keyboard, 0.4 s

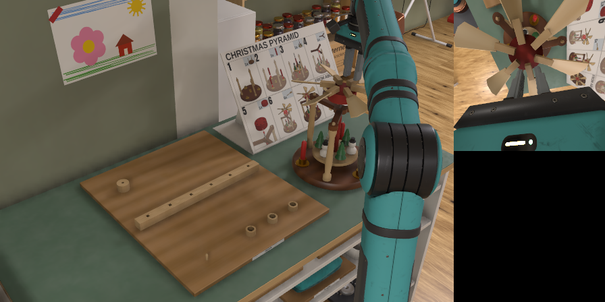R 319 572 1239, -4 100 -2, -63 -1 78, 23. Camera 848, 0 55 84, 100 0 0

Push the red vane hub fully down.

> a19 r2 s15 l2
